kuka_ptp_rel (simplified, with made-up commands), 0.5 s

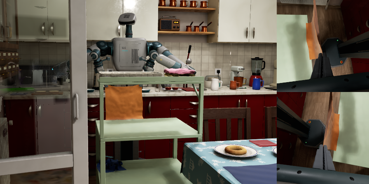R joints 43 56 -40 130 -83 100 -21, 394 -236 1064, -22 34 -91, 97 0 -24, 2. L joints 57 30 -59 129 88 -96 4, 393 37 1065, -22 -35 -91, -97 0 24, 2. Torso joints 839. Base. Camera 2793 -467 1301, -97 20 -12, 20 98 1

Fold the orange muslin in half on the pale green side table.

R: PTP_REL {A1 5.44, A2 1.32, A3 -4.07, A4 -0.29, A5 5.53, A6 -0.62, A7 2.04}
R: GRIP(1.5)
L: PTP_REL {A1 1.63, A2 -0.67, A3 1.26, A4 -0.08, A5 4.78, A6 -0.78, A7 2.77}
L: GRIP(1.9)
